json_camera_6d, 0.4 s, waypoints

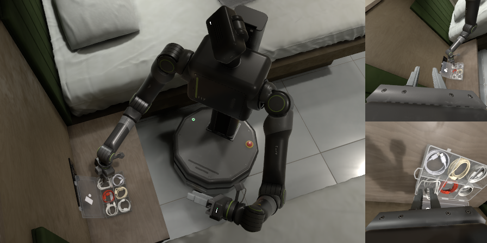R -397 287 1850, -21 67 71, 63 65 -42, 17. L 35 248 1231, -88 -26 40, 41 2 91, 33. Camera 1843, 1 -45 -89
{"right": {"position": [-0.397, 0.287, 1.850], "rotation": [0.748, -0.362, 0.557, 0.630, 0.651, -0.424], "gripper": 0.017}, "left": {"position": [0.035, 0.248, 1.231], "rotation": [0.248, -0.964, -0.091, 0.411, 0.020, 0.911], "gripper": 0.033}}

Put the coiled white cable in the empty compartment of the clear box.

{"right": {"position": [-0.400, 0.297, 1.862], "rotation": [0.761, -0.350, 0.547, 0.615, 0.659, -0.434], "gripper": 0.017}, "left": {"position": [0.035, 0.248, 1.231], "rotation": [0.249, -0.964, -0.091, 0.411, 0.020, 0.912], "gripper": 0.033}}
